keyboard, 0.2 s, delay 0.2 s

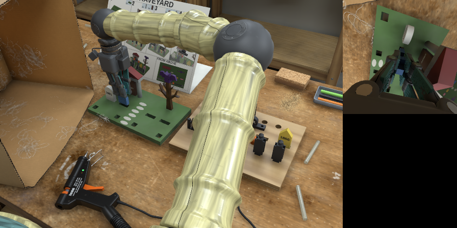R -191 696 924, 7 100 -4, 56 0 83, 11. Base. Camera 782, -3 66 75, 100 4 0

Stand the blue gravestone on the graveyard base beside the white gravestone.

> f4 x5
